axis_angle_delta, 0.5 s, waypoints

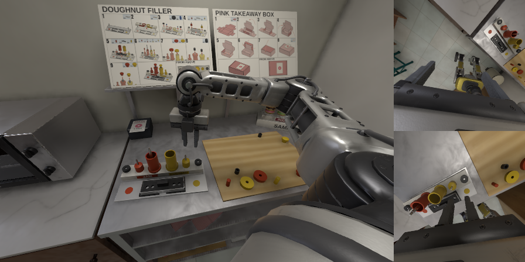R 395 -245 184, 0 0 -100, -71 -71 -1, 26. L 330 200 468, 0 0 -100, 0 -100 0, 110. Base. Head -38 36. Camera 110 -53 484, 64 -49 -59, -61 -79 0

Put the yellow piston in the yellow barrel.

right position: -12.4 -15.9 -0.6; rotation: 0.00 0.03 -1.00 17.2
left position: 0.0 0.0 0.0; rotation: 0.74 -0.67 0.01 0.1
base: 0.0 0.0 0.0
head: 0.1 -0.1
